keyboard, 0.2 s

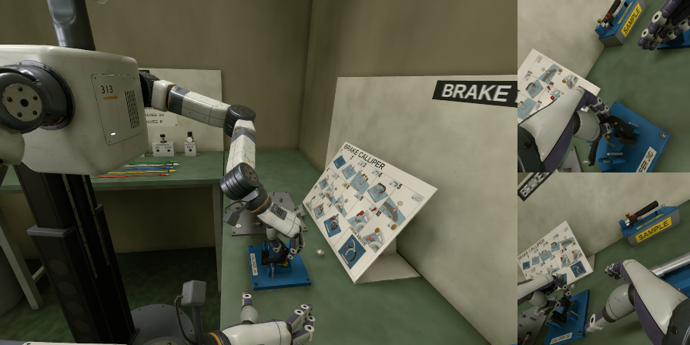R 41 390 308, 25 36 90, 96 0 -27, 96, tips 15 -12 123, 21 106 124, 4 106 125, -13 107 122, -28 104 102. L 78 411 470, 13 99 10, -94 9 32, 6, tips 15 -35 124, 23 -56 125, 6 -57 125, -10 -43 56, -22 -42 51. Base. Camera 474, 1 37 93, 100 -2 0

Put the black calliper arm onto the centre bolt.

L> f4 x6
